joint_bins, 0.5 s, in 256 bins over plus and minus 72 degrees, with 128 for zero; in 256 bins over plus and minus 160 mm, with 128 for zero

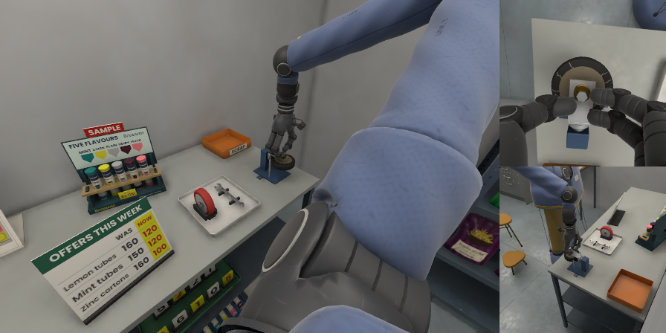R joints 26 129 -49 114 -61 25 23, 331 -821 130, 0 0 -100, 30 95 0, 14, tips 0 -19 158, 15 18 160, -15 17 159. Torso joints 594. Base. Head -62 34. Camera 93 -87 579, 39 -73 -56, -88 -47 0

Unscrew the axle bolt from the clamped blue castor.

134 125 127 127 121 126 215 24 128 128 128 128 128 128 128 128 128 128 128 128 128 128 128
